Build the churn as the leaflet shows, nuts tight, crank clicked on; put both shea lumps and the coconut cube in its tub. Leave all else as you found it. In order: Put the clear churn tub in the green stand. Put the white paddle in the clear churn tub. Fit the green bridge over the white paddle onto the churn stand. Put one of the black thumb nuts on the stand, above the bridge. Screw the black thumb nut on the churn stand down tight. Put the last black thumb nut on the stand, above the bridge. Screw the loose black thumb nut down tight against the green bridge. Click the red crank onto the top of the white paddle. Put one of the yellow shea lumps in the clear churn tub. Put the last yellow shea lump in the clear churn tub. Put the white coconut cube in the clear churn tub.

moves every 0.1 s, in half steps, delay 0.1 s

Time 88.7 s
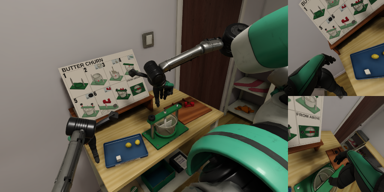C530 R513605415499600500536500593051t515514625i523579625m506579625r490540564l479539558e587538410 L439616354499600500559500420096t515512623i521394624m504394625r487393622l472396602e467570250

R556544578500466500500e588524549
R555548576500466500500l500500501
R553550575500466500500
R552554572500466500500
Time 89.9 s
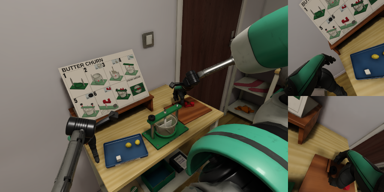C530 R542637456500600499473501596051t515514625i523579625m506580625r490540566l479539559e628556424 L439616354499600500560501420096t515512623i521394624m504394625r487393622l472396602e467570250

R500502500
hold
hold
hold
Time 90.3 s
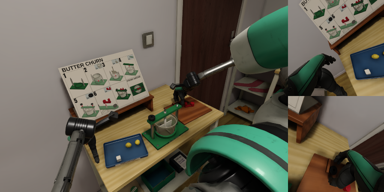C530 R542638457499600499473500596051t515514625i523579625m506580625r490540566l479539559e627556424 L438616354499600500560500420096t515512623i521394624m504394625r487393622l472396602e467570250

R503506503500502500500t500503500i500497500m500497500
R505514504t500505500i500495500m500495500
R503518503t500505500i500495500
R502516501t500505500i500495500m500495500
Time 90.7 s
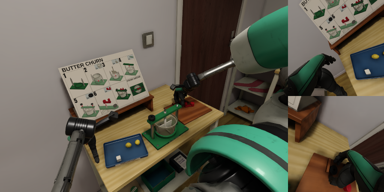C530 R542641457499600499473501596042t515518625i523575625m506575625r490540566l479539559e627558424 L438616354499600500560500420096t515512623i521394624m504394625r487393622l472396602e467570250

Rt500504500i500495500m500495500
R500502500t500504500i500495500m500495500
Rt500504500i500495500m500495500
Rt500505500i500495500m500495500
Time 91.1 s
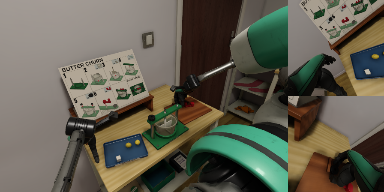C530 R542642457499600499473500596030t516523625i523568625m506569625r490540566l479539559e627558424 L438616354499600500560500420096t515512623i521394624m504394625r487393622l472396602e467570250

Rt500505500i500495500m500495500
Rt499505500i500495500m500495500
R501496498t500502500i500499500m500499500
R499484493t500508498i500497499m500498499r500500499l500500499
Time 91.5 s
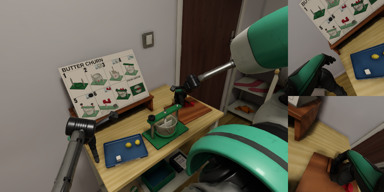C530 R542642457499600499473500596027t515524625i524565626m506566626r490540566l479539559e627558424 L438616354499600500560500420096t515512623i521394624m504394625r487393622l472396602e467570250

R495470487t501514496i499495498m500495497r500500497l501500497
R490450472500498500500t501516495i499493498m500493497
R487436453500494500500r500500497l501501497
R484426441500492500500i499492498m500492497r500500497l501500498
